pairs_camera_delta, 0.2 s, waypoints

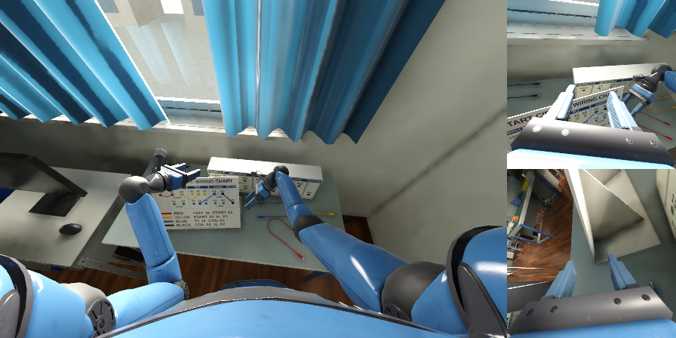R -27 169 877, -69 67 26, -2 -38 92, 60. L -249 5 686, 35 -24 91, 91 34 -26, 60. Base. Camera 939, 0 -61 -79

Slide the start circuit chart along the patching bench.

R: position x=-2 y=+3 z=+1 rotation rx=+0.1 ry=+0.1 rz=+0.1 | L: position x=+0 y=+0 z=-1 | base forward=+0 left=+0 turn_left=+0.0
